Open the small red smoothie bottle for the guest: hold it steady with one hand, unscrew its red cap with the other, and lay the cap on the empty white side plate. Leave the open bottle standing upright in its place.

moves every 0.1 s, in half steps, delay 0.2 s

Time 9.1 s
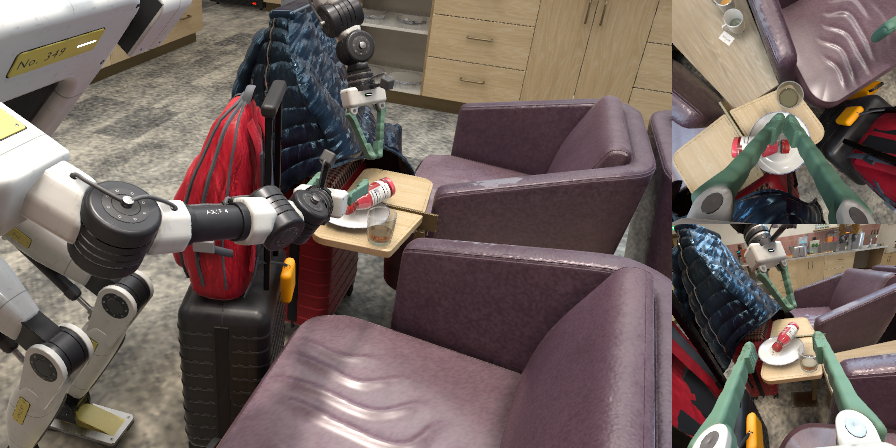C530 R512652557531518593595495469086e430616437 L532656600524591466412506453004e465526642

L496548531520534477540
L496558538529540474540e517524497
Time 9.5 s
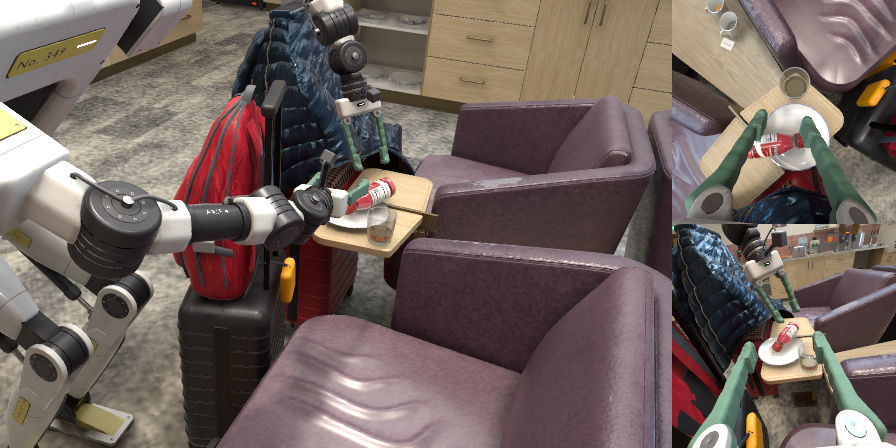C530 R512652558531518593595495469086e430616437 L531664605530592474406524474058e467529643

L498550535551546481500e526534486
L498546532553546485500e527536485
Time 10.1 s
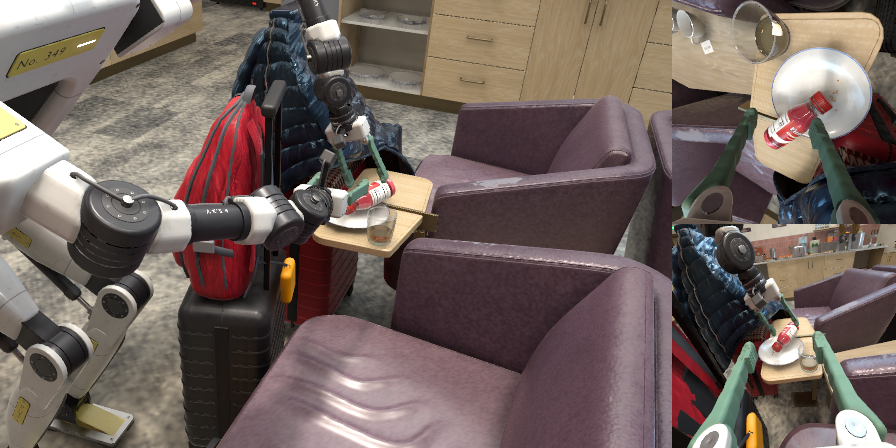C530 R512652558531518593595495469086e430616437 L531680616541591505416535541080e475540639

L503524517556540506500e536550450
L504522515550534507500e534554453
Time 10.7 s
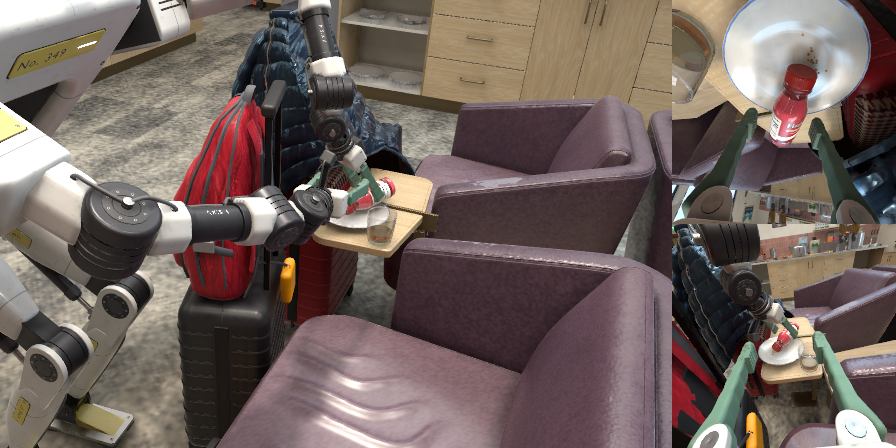C530 R512652557531518593595495469086e430616437 L532688621545582536441497581080e485556627

L512534515
L506520506
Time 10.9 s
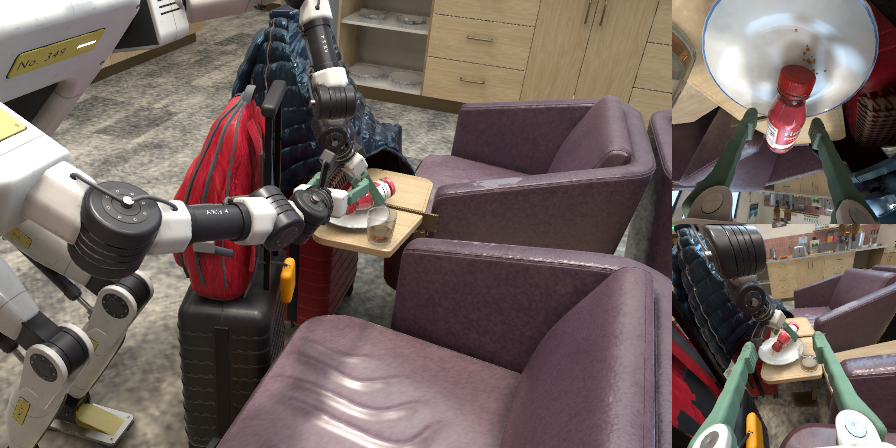C530 R512652558531518593595495469086e430616437 L534693624545581538442495581080e486562626

hold
L499500502
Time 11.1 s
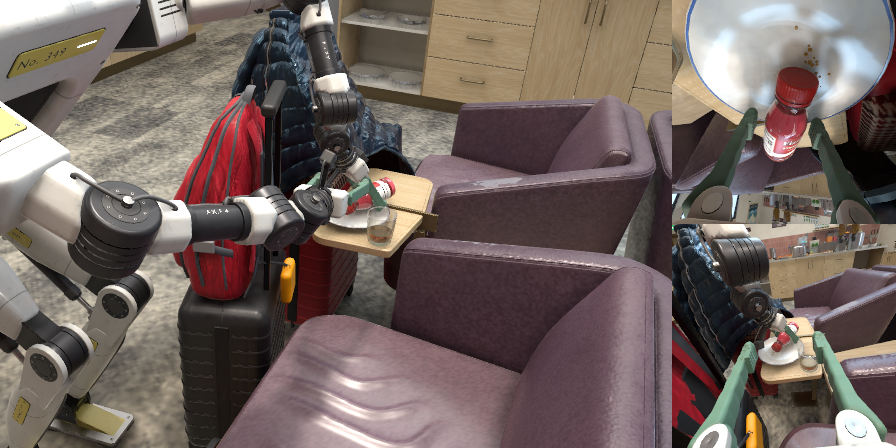C530 R512652557531518593595495469086e430616437 L535696626545581538441495581080e486565626

hold
L500500500500500500460
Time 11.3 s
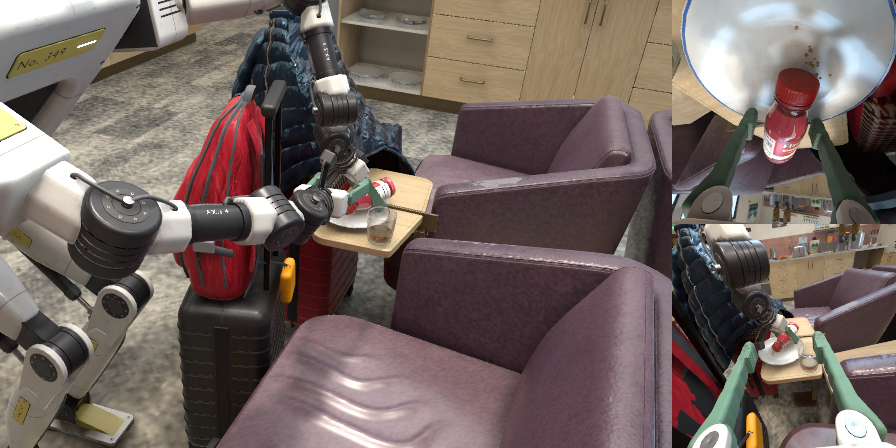C530 R512652558531518593595495469086e430616437 L535696626545581538441495581080e486565626

L500500500500500500460
L500500500500500500460
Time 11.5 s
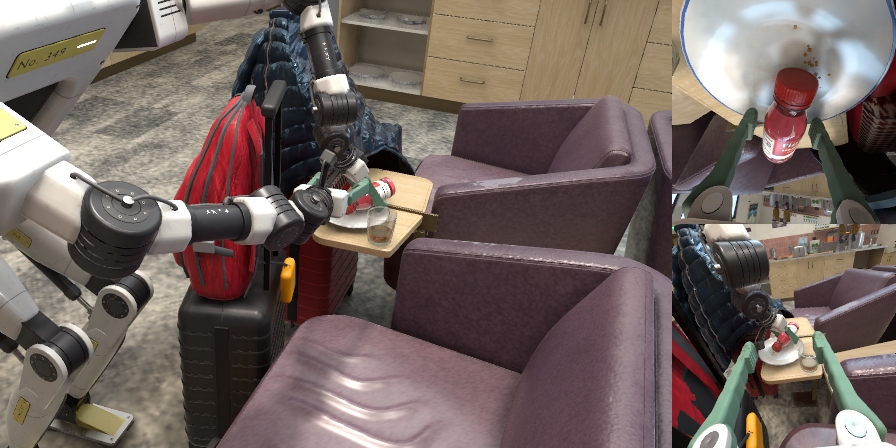C530 R512652558531518593595495469086e430616437 L535696626545581538441495581080e486565626

L500500500500500500460
L500500500500500500460
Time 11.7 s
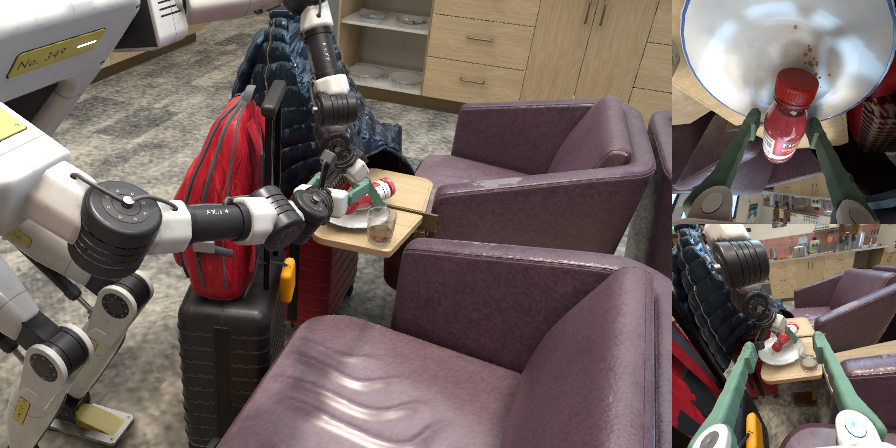C530 R512652558531518593595495469086e430616437 L535696626545581538441495581065e486565626

L500500500500500500490
L500500500500500500490
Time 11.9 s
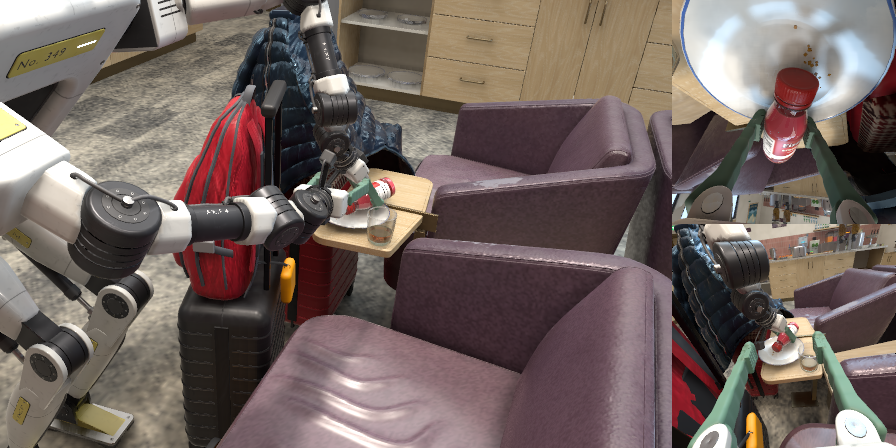C530 R512652558531518593595495469086e430616437 L535696626545581538441495581053e486565626

L500500500500500500490
L500498500
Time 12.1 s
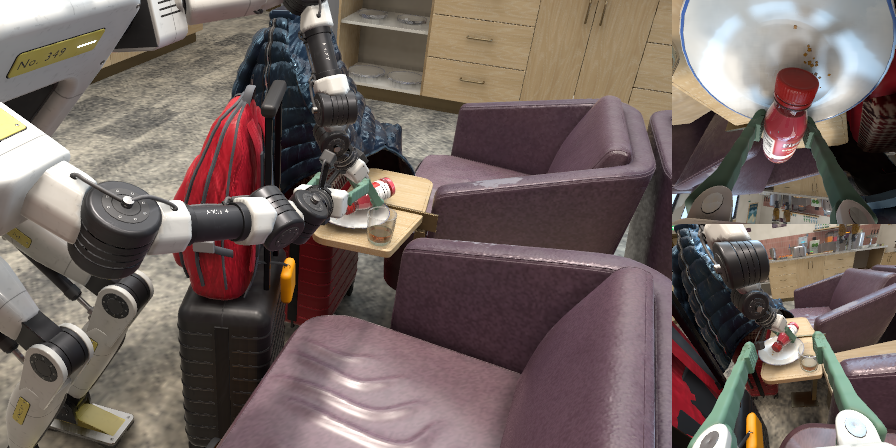C530 R512652558531518593595495469086e430616437 L535696626545581538441495581053e486565626

L502482494
L502460487499500502500
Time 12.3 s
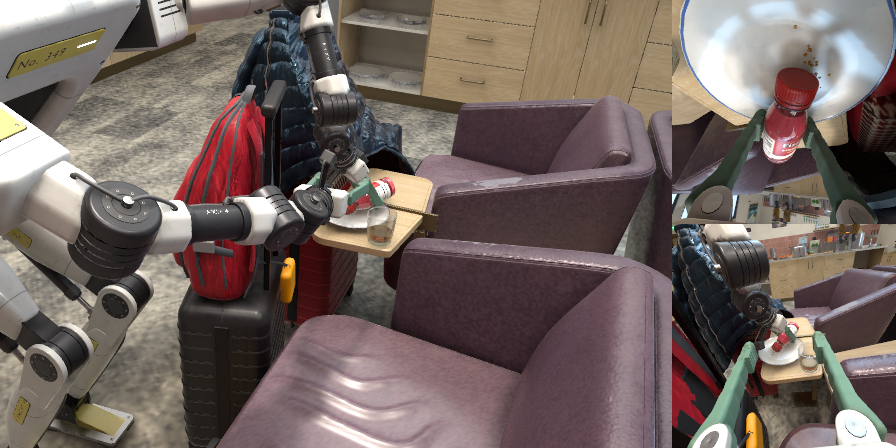C530 R512652558531518593595495469086e430616437 L535696626545581538441495581053e486565626

L501436477491496506500
L498420467481490514500e475436541
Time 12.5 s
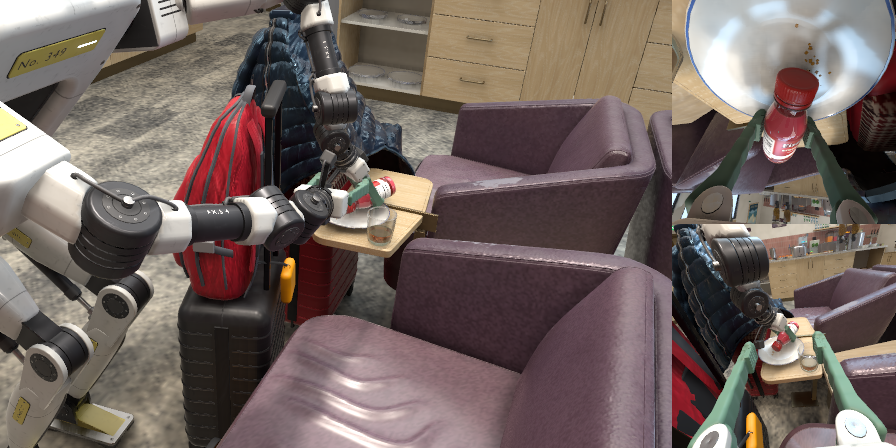C530 R512652558531518593595495469086e430616437 L535694625545581538442495581053e486564626

L491414453469486525500
L481416439459486533500
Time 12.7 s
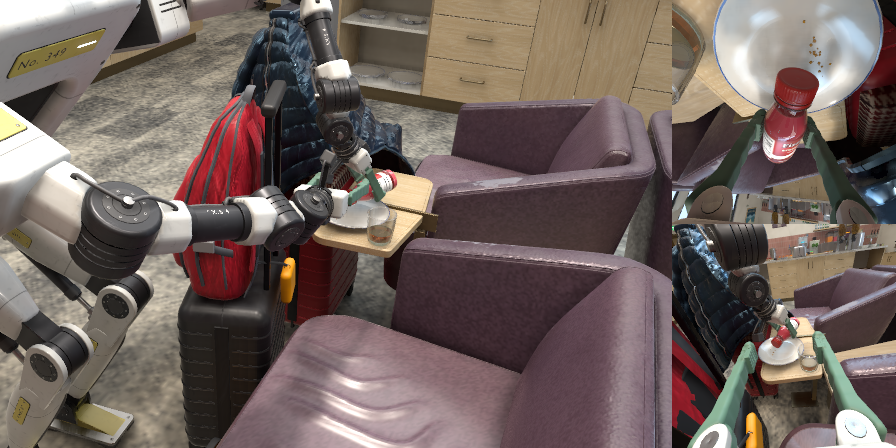C530 R512652558531518593595495469086e430616437 L535687622542584535440497580053e485559628

L472420426452486535500
L470424420451486537500
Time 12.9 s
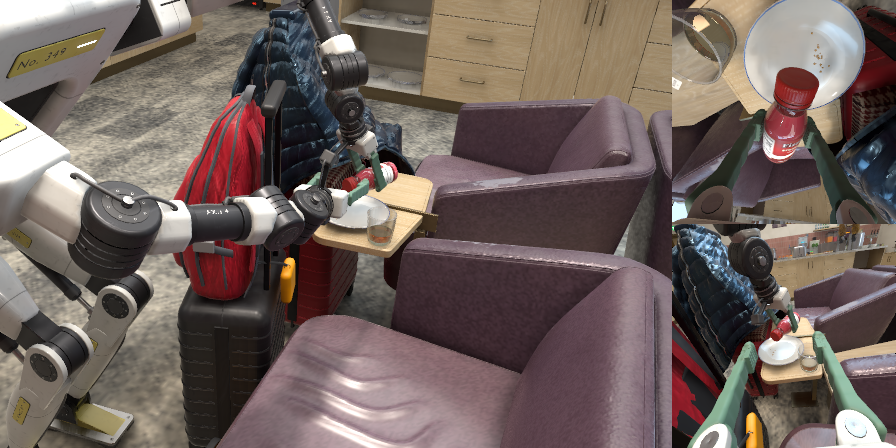C530 R512652558531518593595495469086e430616437 L533678617532591526436501577053e481552633

L469430417450488539500
L467434416450490539500e482504531
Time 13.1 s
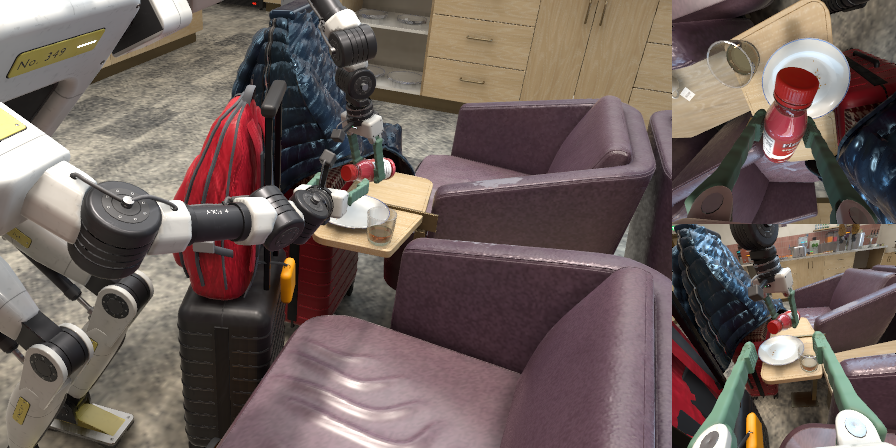C530 R512652557531518593595495469086e430616437 L530670609519598510432505573053e477546639

L468438418450492539500e489512524
L469442421450492539500
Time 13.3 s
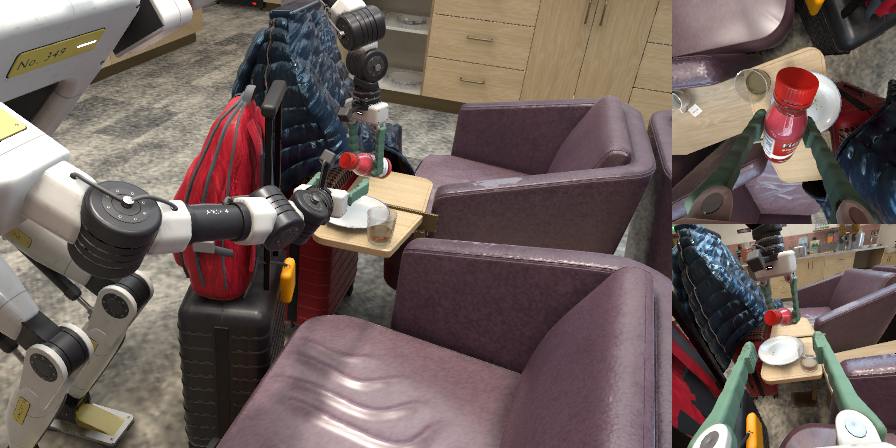C530 R512652558531518593595495469086e430616437 L527663600505600493428508569053e474544643

L469448424449492540500
L471452428449494540500
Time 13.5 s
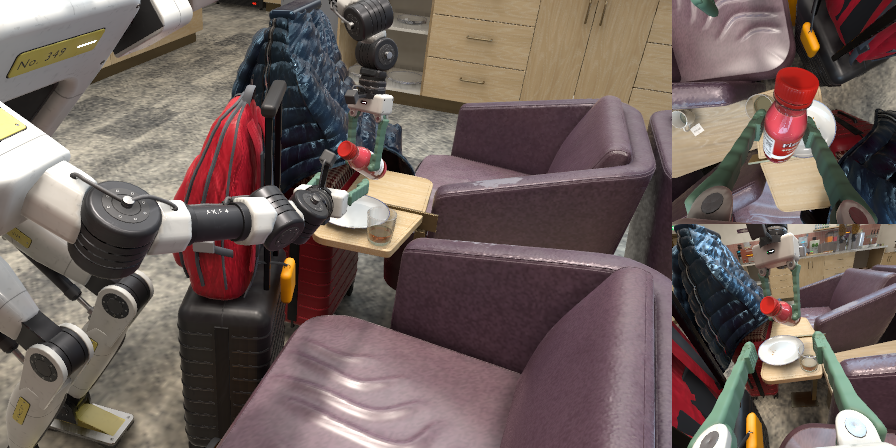C530 R512652558531518593595495469086e430616437 L523657592492597475425510565053e473546645

L474458434449494540500
L476462438449494540500e511538498
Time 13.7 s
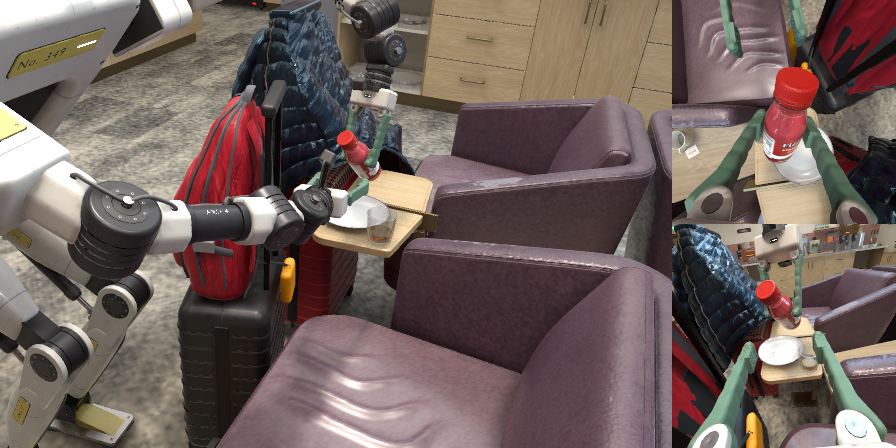C530 R512652558531518593595495469086e430616437 L520652584479588458421510561053e473548646

L477468441448496538500
L477470444448498538500
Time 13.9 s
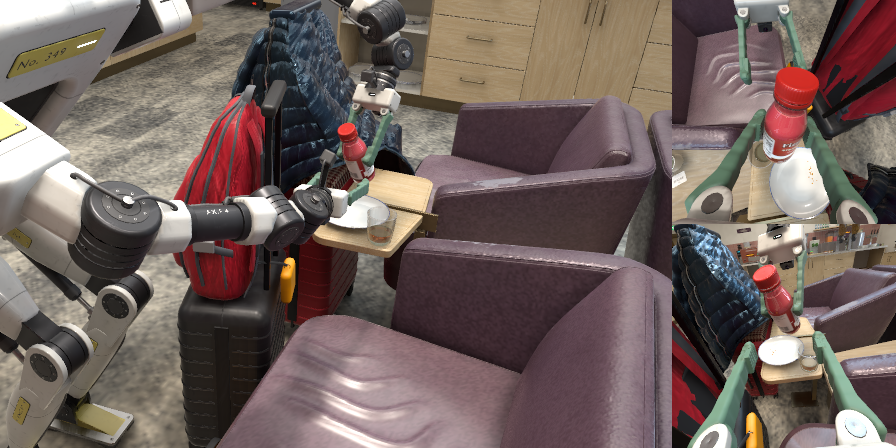C530 R512652558531518593595495469086e430616437 L518647577468576443419509558053e474551646

L480478448453498534500
L480484451461498527500
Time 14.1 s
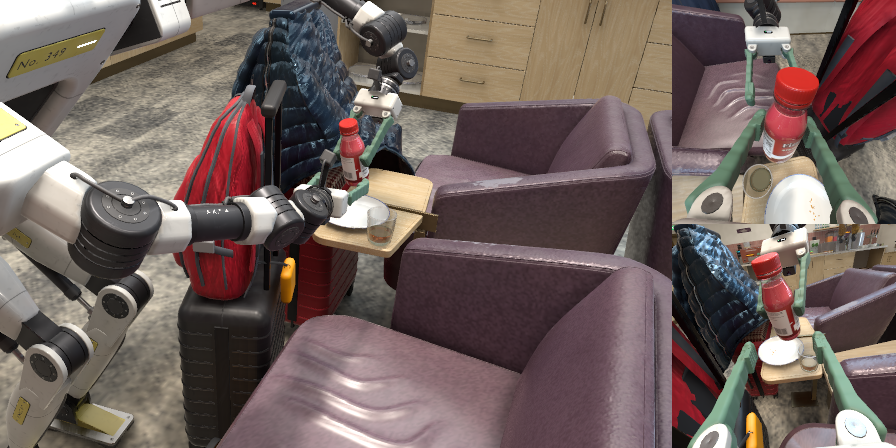C530 R512652557531518593595495469086e430616437 L515644571459559430417508555053e475556645

L480488448474498517500
L480490443
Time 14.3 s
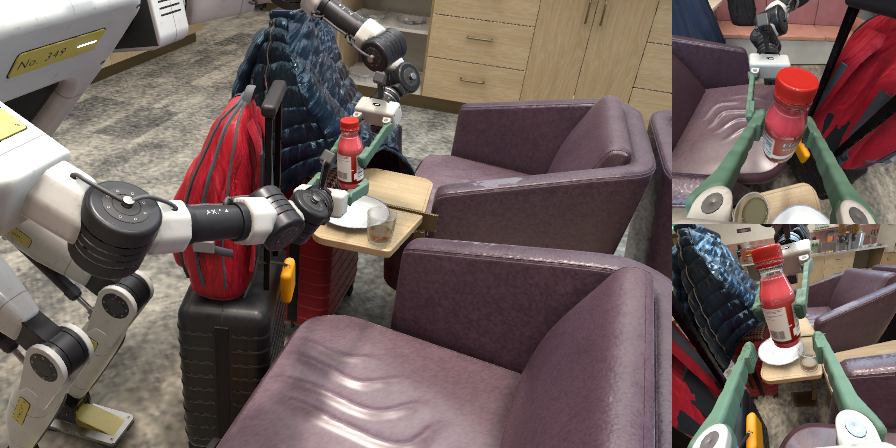C530 R512652558531518593595495469086e430616437 L513642565453542422416507554053e476565646

L483492450
L487494462
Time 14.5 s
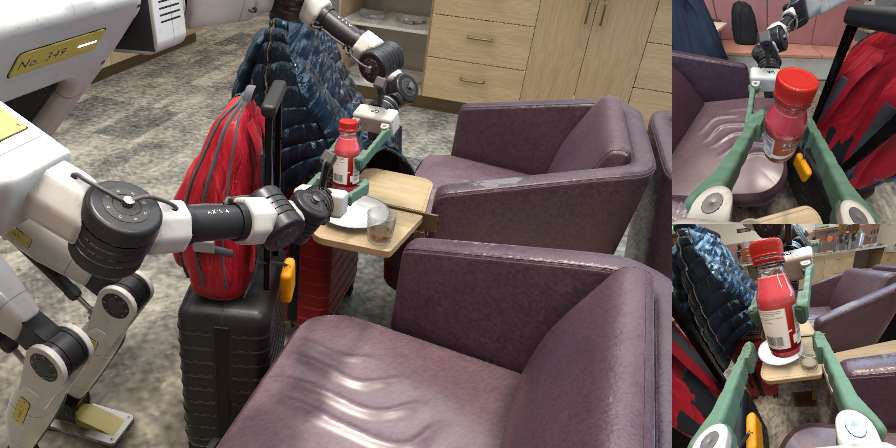C530 R512652558531518593595495469086e430616437 L511641560452534419416507553053e476571646

L493496478
hold
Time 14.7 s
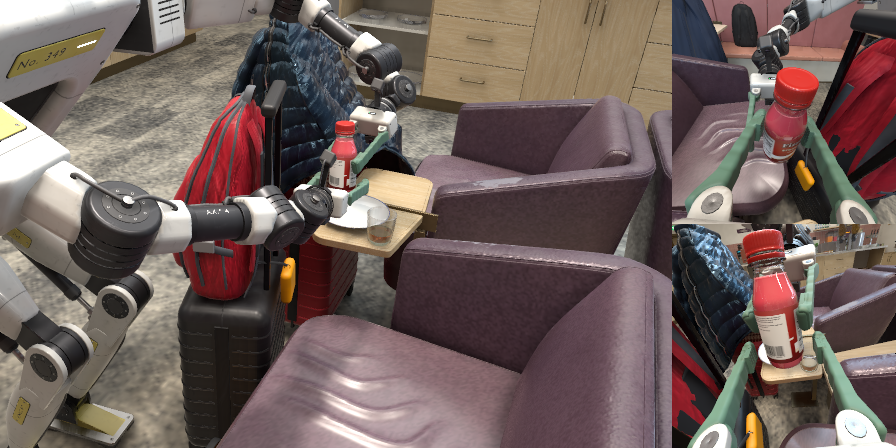C530 R512652557531518593595495469086e430616437 L509640555452534419415507553053e476573646

hold
hold
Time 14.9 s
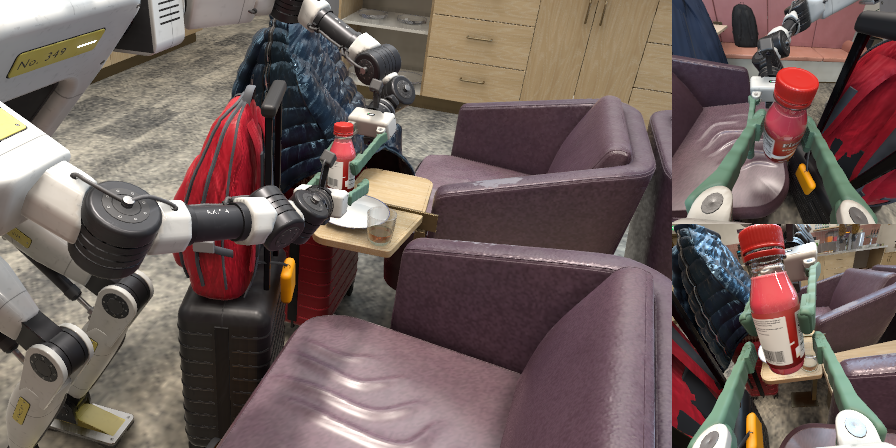C530 R512652558531518593595495469086e430616437 L509640553452534419415507553053e476573646

R500500500500500500460 L500500500
R500500500500500500460
R500500500500500500460
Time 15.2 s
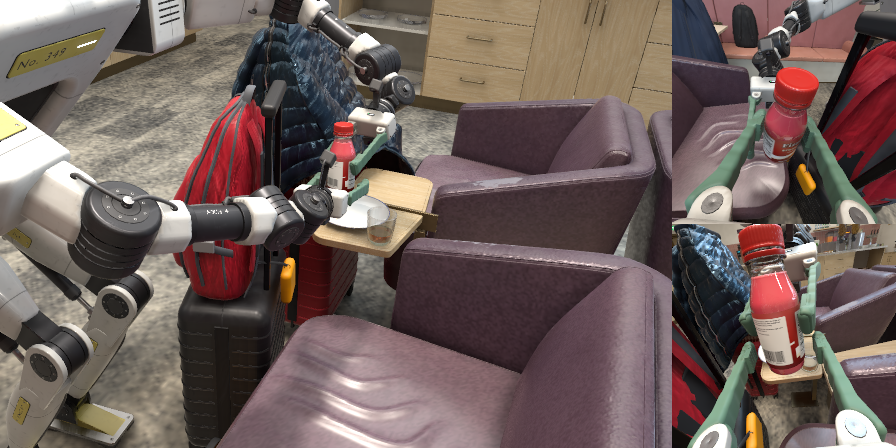C530 R512652557531518593595495469086e430616437 L509640553452534419415507553053e476573646

R499500502500500500460
R499500502500500500460
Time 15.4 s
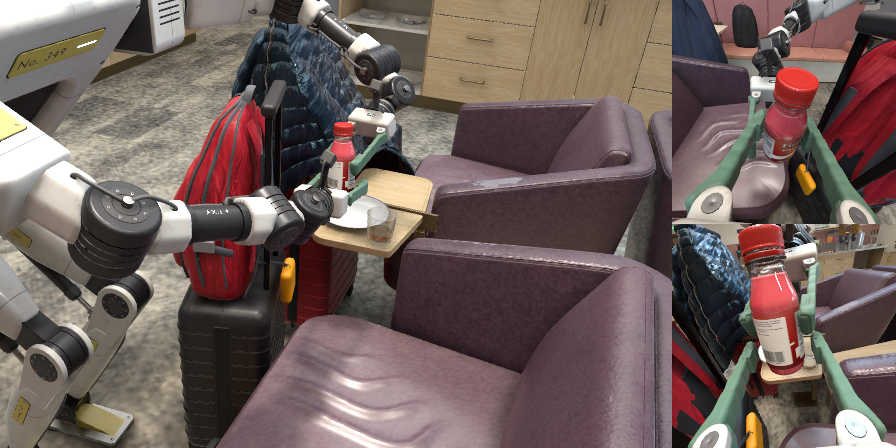C530 R512652557531518593595495469075e430616437 L509640553452534419415507553053e476573646

R500500500500500500460
R498500499500500500490
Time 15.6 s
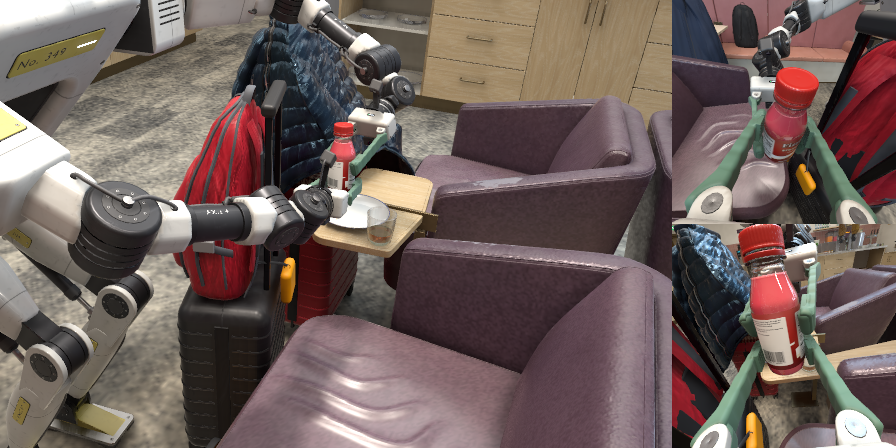C530 R512652558532518593595495469052e430616437 L509640553452534419415507553053e476573646

R498500499500500500490
R499500502500500500490
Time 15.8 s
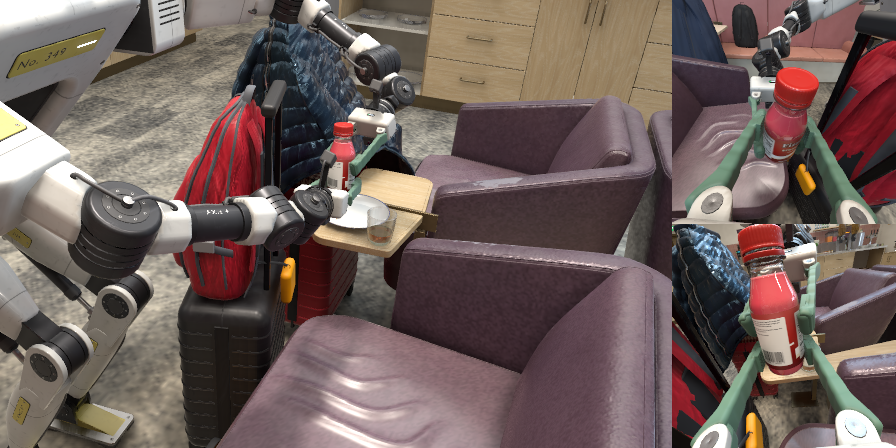C530 R512652558532518593595495469051e430616437 L509640553452534419415507553053e476573646

hold
hold
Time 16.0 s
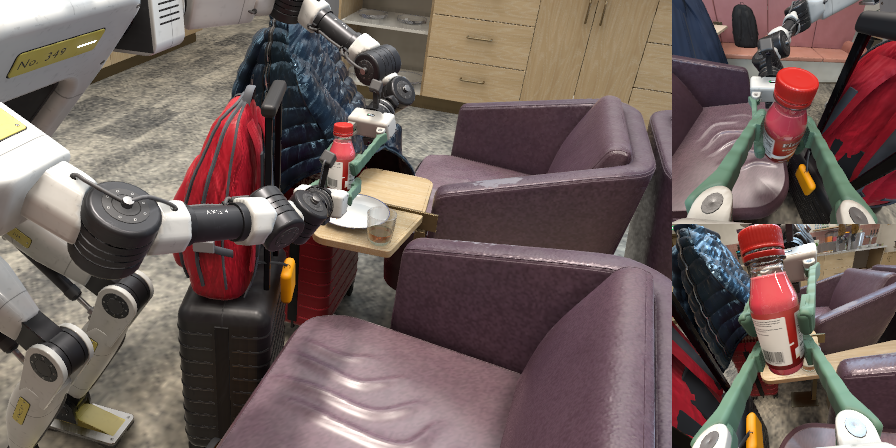C530 R512652557532518593595495469051e430616437 L509640553452534419415507553053e476573646

hold
hold
L500500500500500500524
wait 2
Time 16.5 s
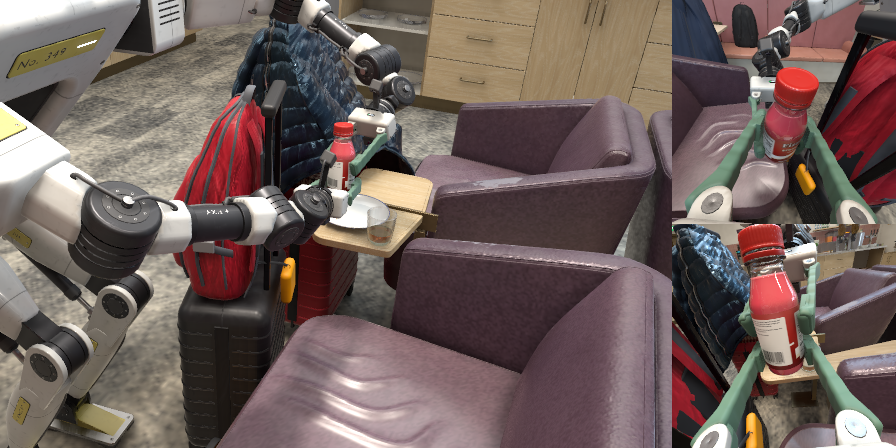C530 R512652558532518593595495469051e430616437 L509640553452534419415507553053e476573646

R501496498 L500500500
hold
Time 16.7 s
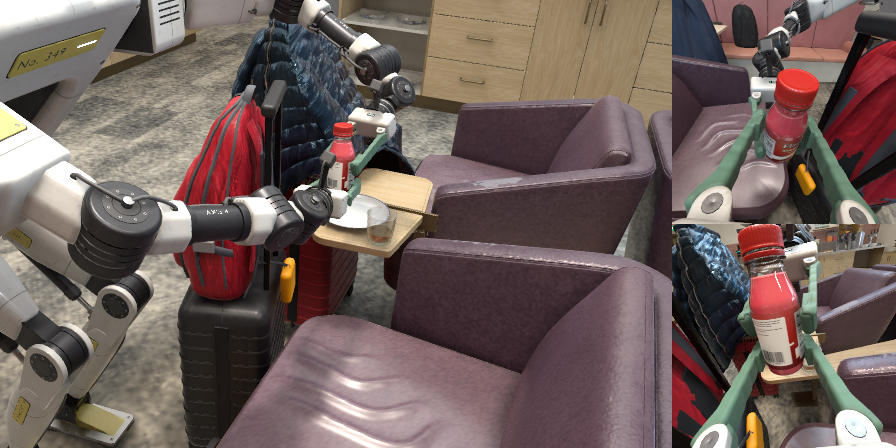C530 R512652558531518593595495469051e430616437 L509640553452534419415507553062e476573646

hold
L500496500504500493500
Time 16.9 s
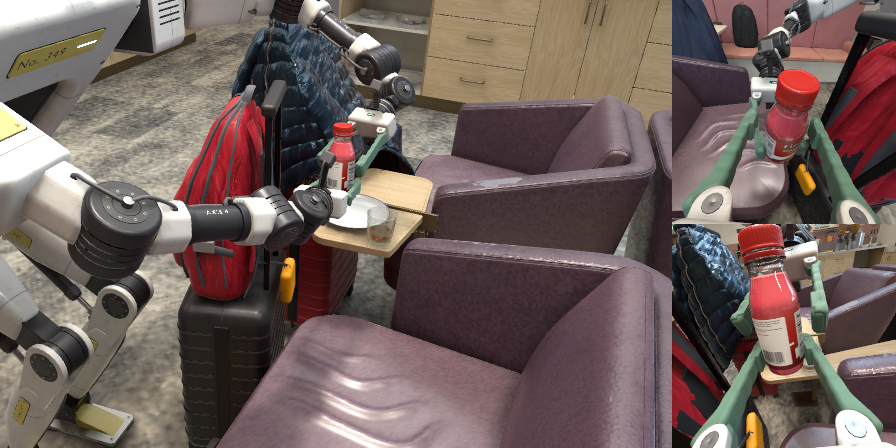C530 R512652558531518593595495469051e430616437 L509640553452534419415507553077e476573646

L499488502513502480500
L501478503524504468500
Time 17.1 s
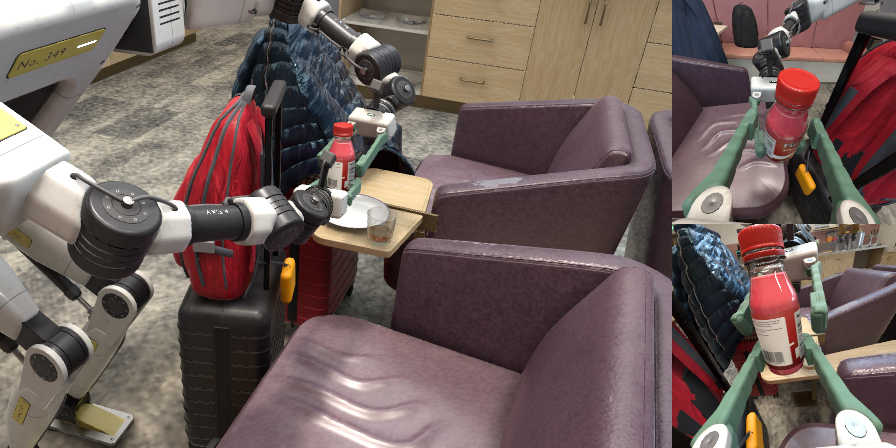C530 R512652558532518593595495469051e430616437 L509640553452534419415507553077e476573646

L501472506533508457500e489414502
L502470508541512450500e489408498
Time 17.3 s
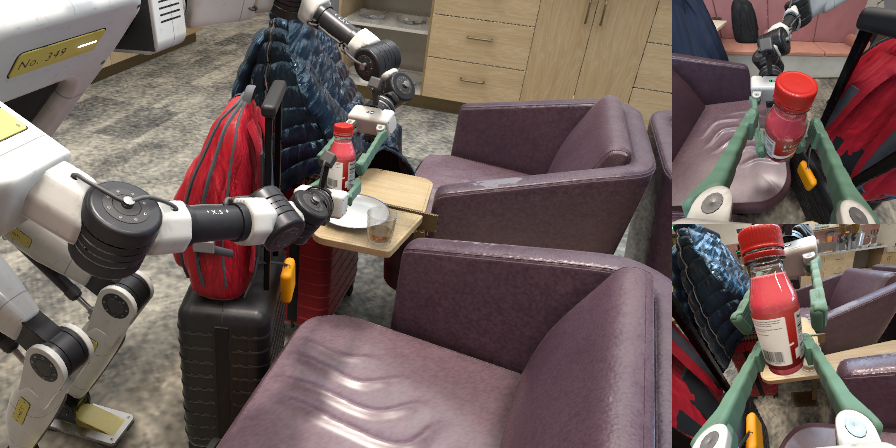C530 R512652558532518593595495469051e430616437 L509639553454540421416510554077e476569647

L501468510547514447500e488400482
L503464509550516447500e491394467
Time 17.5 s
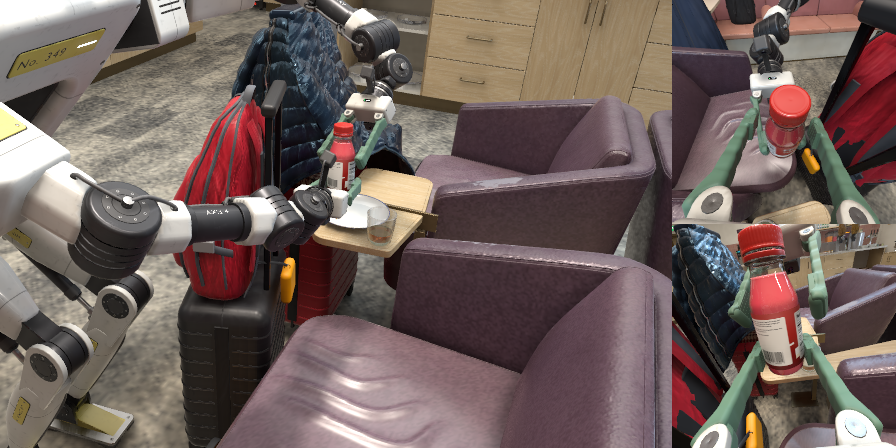C530 R512652558532518593595495469051e430616437 L509636553460555427419516557077e475560647

L502464511551520452500e496398452
L502464511551520457500e501410438
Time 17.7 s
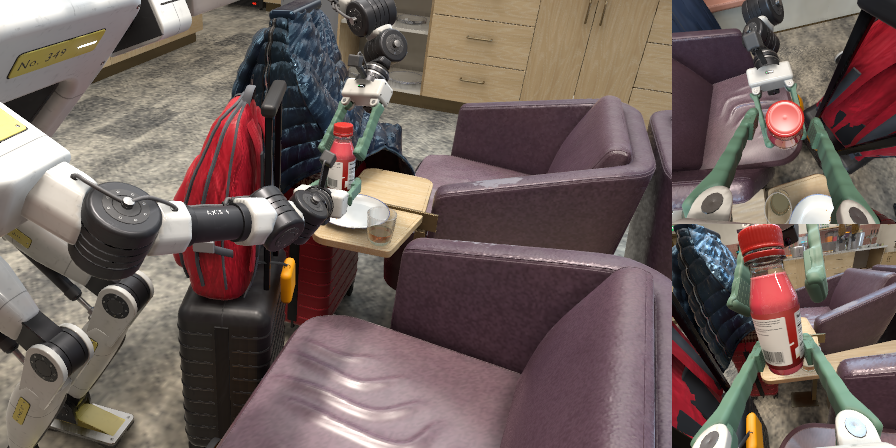C530 R512652558532518593595495469051e430616437 L509633554469573439426521563077e473550647

L504468508544518462500e502424436
L503472507539516471500e501434438
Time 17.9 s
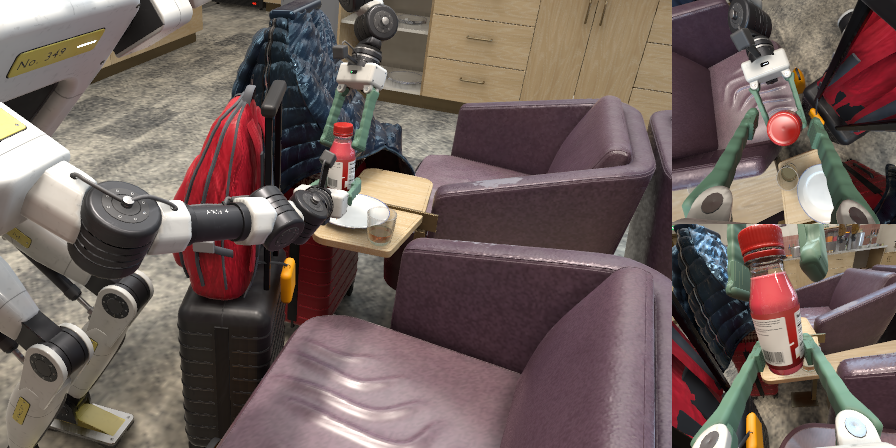C530 R512652558531518593595495469051e430616437 L509629556480587455434522572077e472540643

L501478506532514478500
L502484504524510485500
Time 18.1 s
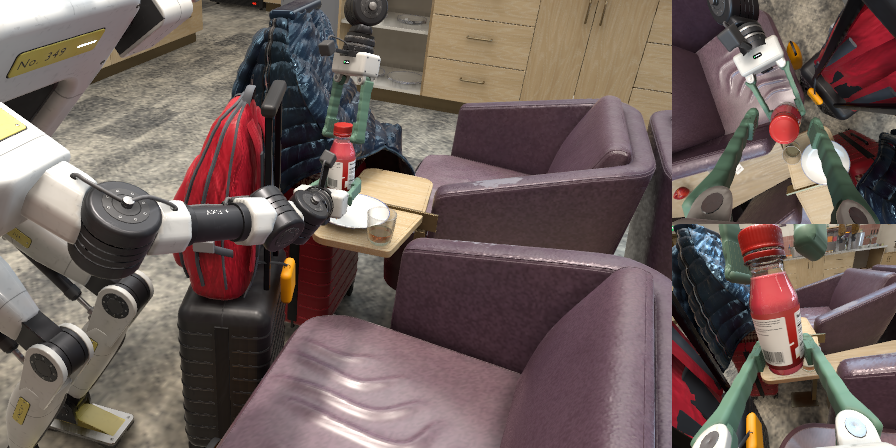C530 R512652558532518593595495469051e430616437 L510626557491595471442519579077e472532637

L501492503513506492500
hold
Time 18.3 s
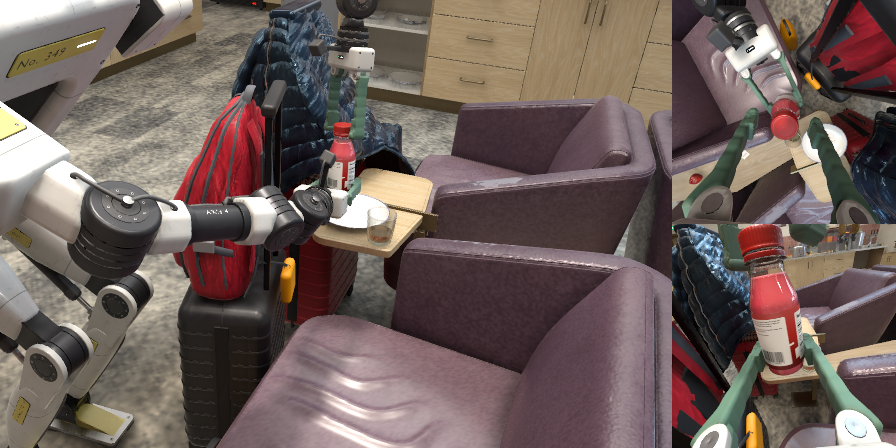C530 R512652558532518593595495469051e430616437 L510623557498598483448514584077e472526631

hold
hold
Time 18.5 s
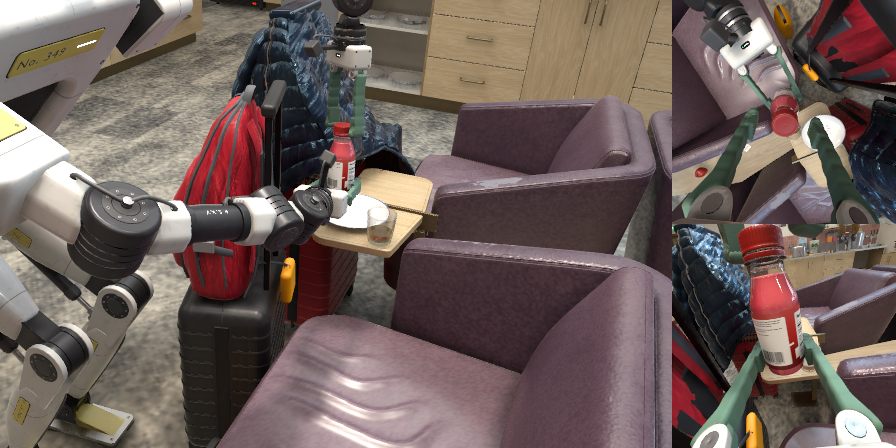C530 R512652557532518593595495469051e430616437 L510622558501599488450511586077e472523627

hold
hold
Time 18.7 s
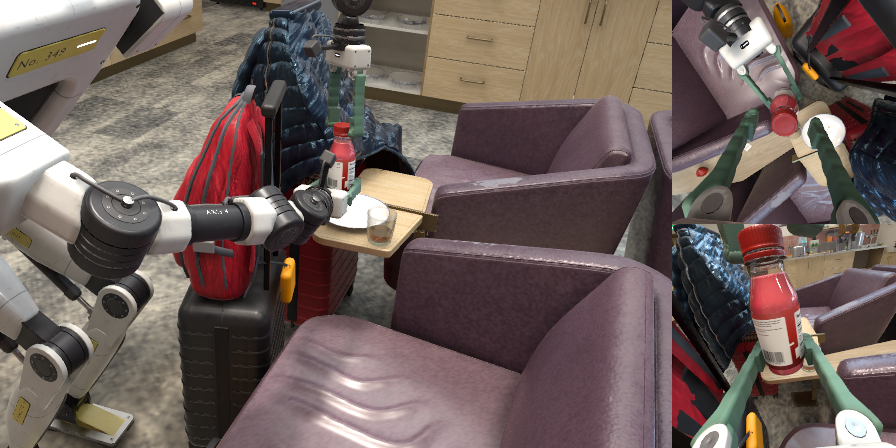C530 R512652558532518593595495469051e430616437 L510622558501599488450511586077e472523627

L500500500500500500460
L500500500500500500460
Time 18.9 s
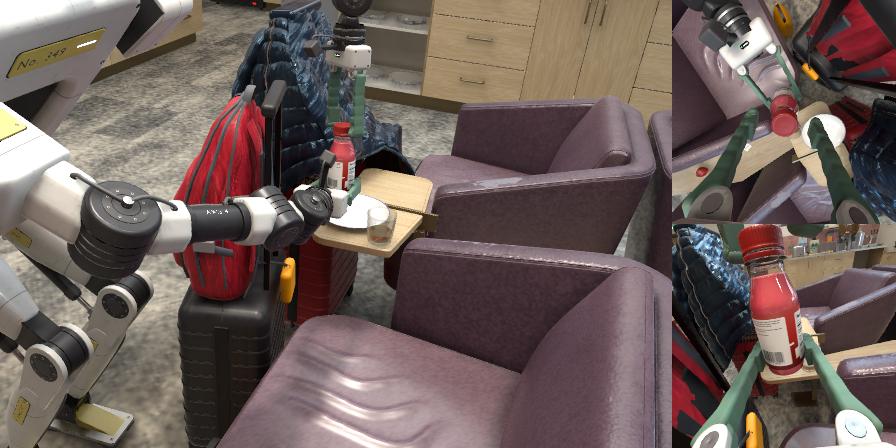C530 R512652557532518593595495469051e430616437 L510622558501599488450511586077e472523627

L500500500500500500460
L500498500500500500460
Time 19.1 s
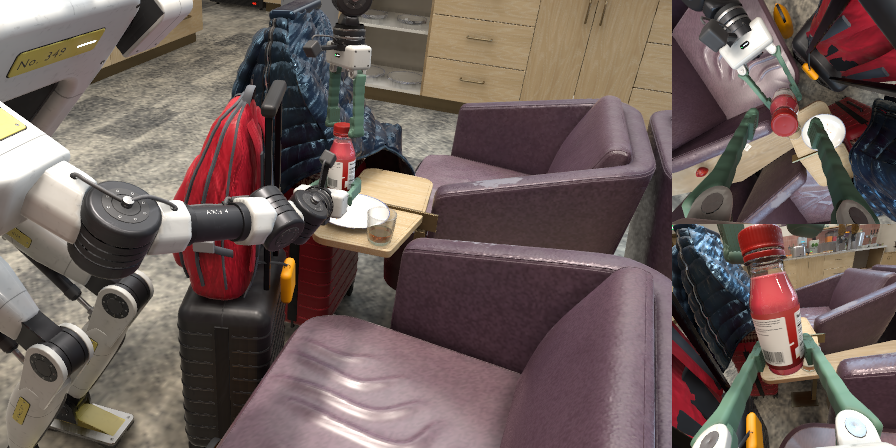C530 R512652557532518593595495469051e430616437 L510622558501599488450511586075e472523627

L500498500500500500460
L500500500500500500460
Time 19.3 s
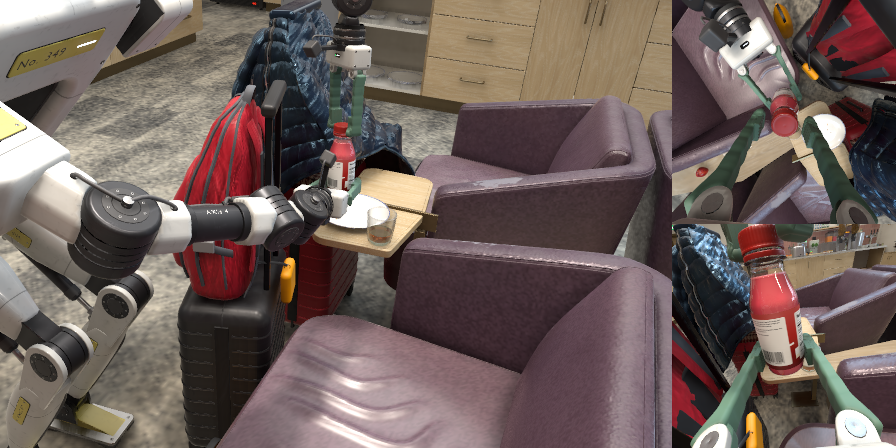C530 R512652557532518593595495469051e430616437 L510622558501599488450511586051e472523627

L498500499500500500490
L498500499500500500490
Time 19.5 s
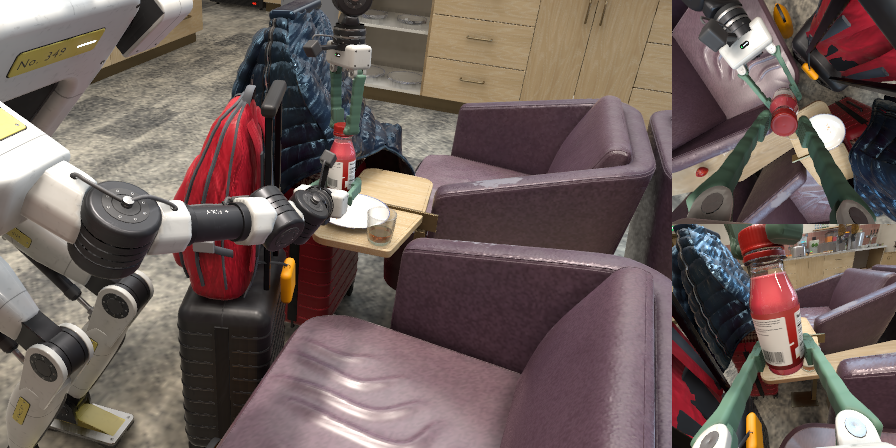C530 R512652557532518593595495469051e430616437 L510622558501599488450511586039e472523627

L500500500502486501490
L501500498499464504500
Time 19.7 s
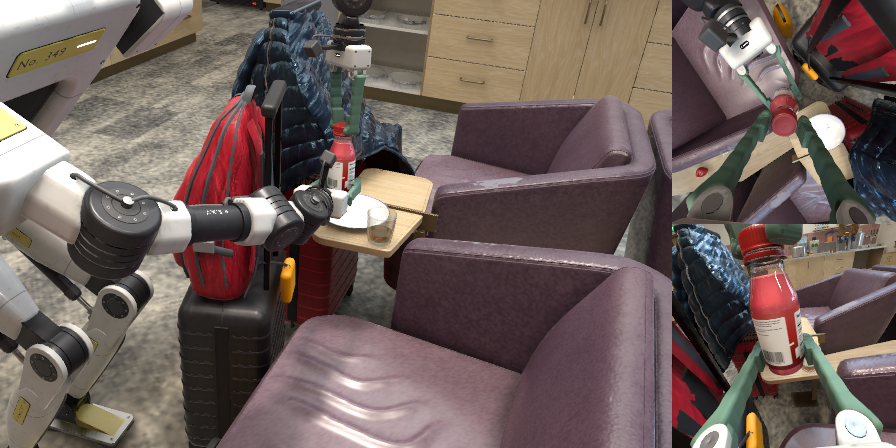C530 R512652557532518593595495469051e430616437 L510622558501599488450511586039e472523627

L501500498498438506500e508518506
L500500500499416509500
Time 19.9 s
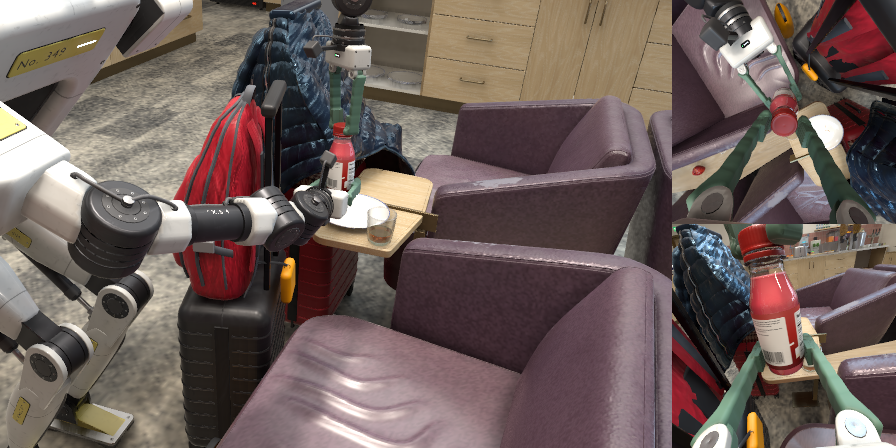C530 R512652557530518594595496470051e430616437 L510622558501599489445510583039e472523627

L500500500498402511500e509522508
L500498500498398511500
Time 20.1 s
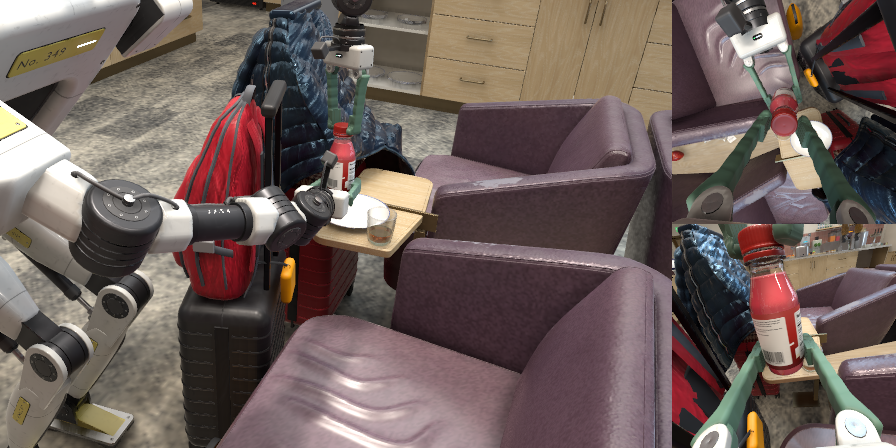C530 R512652557530518594595496470051e430615438 L510622558501599489427509567039e473524627

L500500500498400511500
L501500498498402511500e507516504
